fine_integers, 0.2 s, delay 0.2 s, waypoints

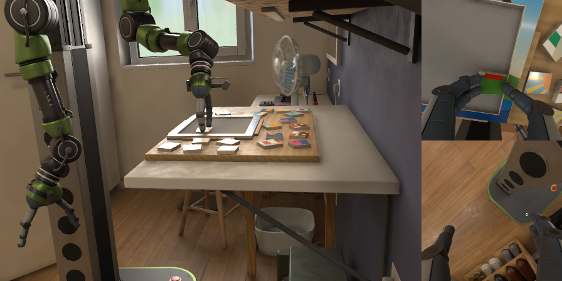R -105 -266 676, -8 11 -99, 67 74 3, 126, tips 0 -75 146, 12 74 147, -12 74 147. L 315 -69 913, 1 2 -100, -8 -100 -2, 33, tips 0 25 145, 12 -25 147, -12 -25 147. Base. Camera 422 -1253 1166, -7 97 -25, 100 6 -5
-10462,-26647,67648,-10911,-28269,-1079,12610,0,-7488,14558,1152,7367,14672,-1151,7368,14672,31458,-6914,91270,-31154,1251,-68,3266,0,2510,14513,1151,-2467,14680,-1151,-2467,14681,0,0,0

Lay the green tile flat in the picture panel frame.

-10388,-26566,67691,-10990,-28332,-1197,12610,0,-7483,14560,1151,7361,14675,-1151,7361,14675,31432,-6981,91047,-31268,1259,-79,1772,0,1212,14114,1151,-1308,14327,-1152,-1416,14382,-4,18,0
